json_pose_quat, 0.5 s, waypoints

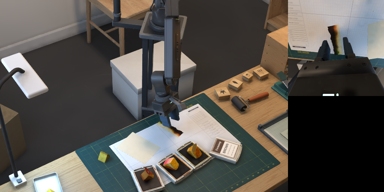R 492 112 813, 17 29 -94, 86 -51 0, 39. Camera 1789 246 2117, -73 -13 -67, -19 98 1
{"arm": {"position": [0.492, 0.112, 0.813], "rotation": [0.084, -0.857, -0.487, -0.149], "gripper": 0.039}}

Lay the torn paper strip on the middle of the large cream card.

{"arm": {"position": [0.497, 0.124, 0.783], "rotation": [0.086, -0.851, -0.496, -0.148]}}
